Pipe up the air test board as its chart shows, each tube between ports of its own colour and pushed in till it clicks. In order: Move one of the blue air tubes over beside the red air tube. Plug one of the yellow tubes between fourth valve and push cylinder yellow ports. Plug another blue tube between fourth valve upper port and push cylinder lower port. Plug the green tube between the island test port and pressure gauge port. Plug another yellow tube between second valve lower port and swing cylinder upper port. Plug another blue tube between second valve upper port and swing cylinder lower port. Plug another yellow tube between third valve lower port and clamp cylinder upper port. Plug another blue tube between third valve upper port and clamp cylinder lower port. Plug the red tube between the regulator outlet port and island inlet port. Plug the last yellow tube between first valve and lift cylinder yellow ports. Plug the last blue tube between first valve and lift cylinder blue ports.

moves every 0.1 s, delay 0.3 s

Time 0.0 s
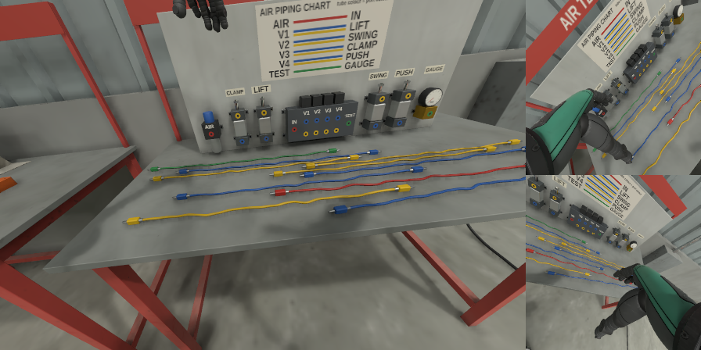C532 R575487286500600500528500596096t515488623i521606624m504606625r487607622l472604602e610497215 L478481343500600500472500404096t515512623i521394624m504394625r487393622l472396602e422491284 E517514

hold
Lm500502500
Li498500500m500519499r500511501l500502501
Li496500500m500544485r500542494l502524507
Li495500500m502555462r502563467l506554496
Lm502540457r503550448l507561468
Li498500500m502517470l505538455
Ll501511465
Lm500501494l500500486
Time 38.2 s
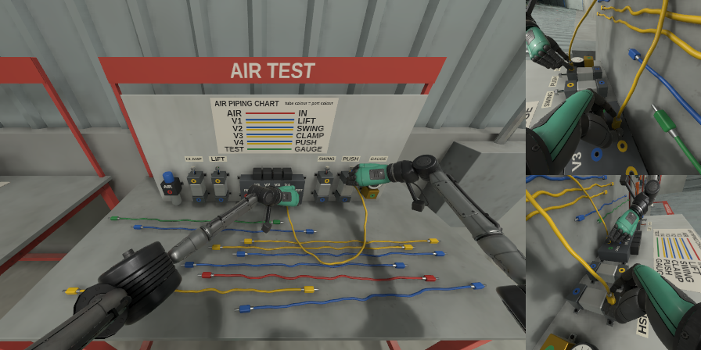C533 R587597387502568573400500502013t515527624i516566625m506544572r490541565l478539558e603573272 L524621388500569572400500500013t515473625i515433625m506457572r490459565l478460559e448579290 E500530

R498481481502506500500m500500501 L483469465501489490500
R498486478504510499500e522500467 L469479469501487489500
R497491474505513499500 L456487476502487489500r500500501
R493495474506515499500 L448493482503486490500
R486500476506515498500 L445497486503486490500
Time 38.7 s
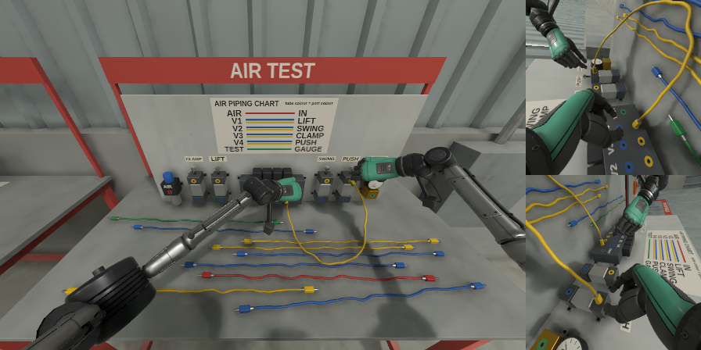C533 R588587381505567574400500507013t515527624i516566625m507544574r490541566l479539560e609573266 L521604374499568573401510489013t515473625i515433625m507457574r490459566l479461560e436586284 E500530

R479503479506515498500 L445498488503486490500
R475505482505515498500 L444499490503486491500
R474505485505515498500 L444500490504485492500
R474505487505515498500 L444500491504484493500
R474505488504516498500 L444501491504484494500
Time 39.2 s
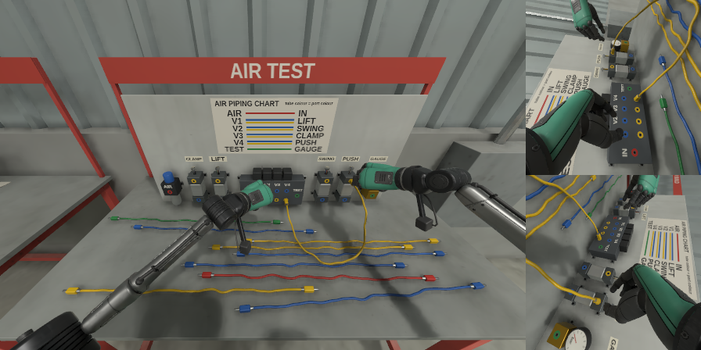C533 R583585368527559576405502533013t515527624i516566625m506544574r490541566l479539560e618571248 L495599365494565576410530468013t515473625i516433625m507457574r490459566l479461560e418596266 E500530

R474505489504517498500 L444501492504483496500
R473505491503517498500 L445501492503483497500
R473505492502517498500 L445501492502482499500
R473505492501517498500 L445501493501482500500
R473506492501517498500 L445501493500482502500
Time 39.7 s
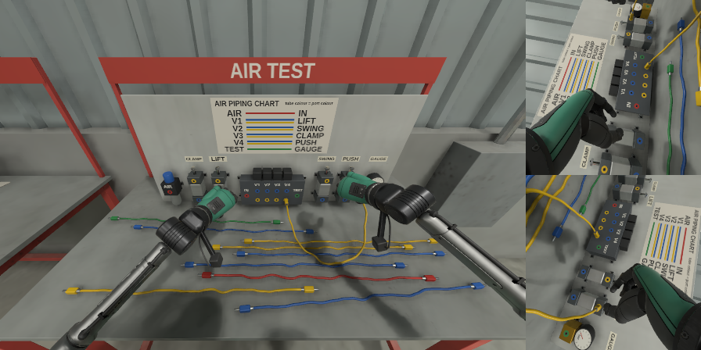C533 R571588361549552570418501557013t515528624i516566625m506544574r490541566l479539560e610584247 L466599360482561577426543448013t515473625i516433625m507457574r490459566l479461560e409600245 E500530

R473505492501517499500 L445501493498482503500
R473506493500517500500 L445502494497483504500
R474506493499516501500 L445502494495483505500
R473505493499516501500 L444501494493484505500
R473505493499516502500 L445501494492485505500
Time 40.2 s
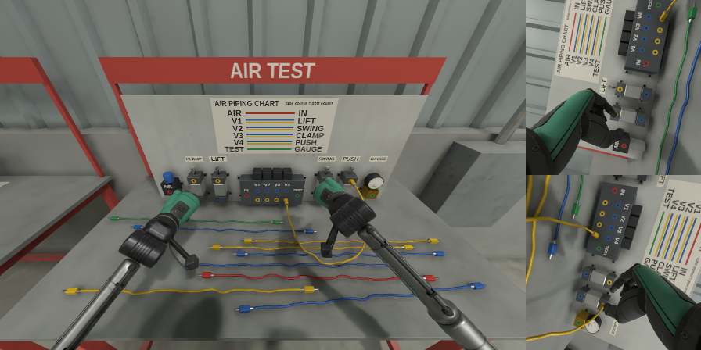C533 R557591356569550552439501579013t515528624i516566625m506544574r490541566l479539560e591597255 L437598356459560569445544429013t515473625i516433625m507457574r490459566l479461560e408602232 E500530

R474505493499517503500 L445501494491485505500
R474505493499516503500 L445500495490486505500
R474506493499516504500 L445500495490486504500
R474505494499516504500 L445500495489486504500
R475505494499516505500 L446499495489487504500
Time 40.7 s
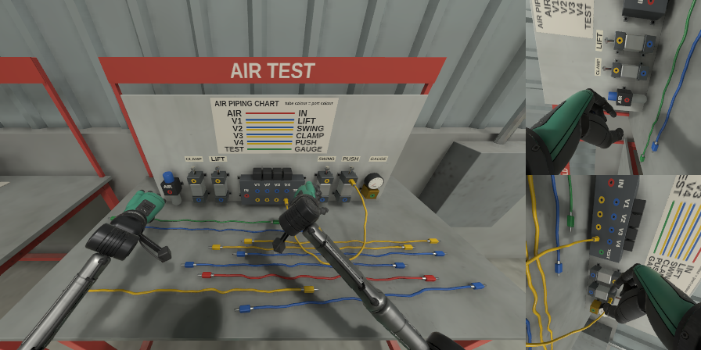C533 R544594351579553529465501594013t515528624i516566625m506544574r490541566l479539560e570602263 L408599352438563547464531412013t515473625i516433625m507457574r490459566l479461560e404600231 E500530

R475505494500515505500 L448499495489488503500
R477505493500514505500e473493509 L450499495490489502500
R481503494500512504500e482491510 L457500496491490501500
R485503496500509504500e488491510 L467500496493492501500
R491502498500506503500e492494506 L479499498495495501500
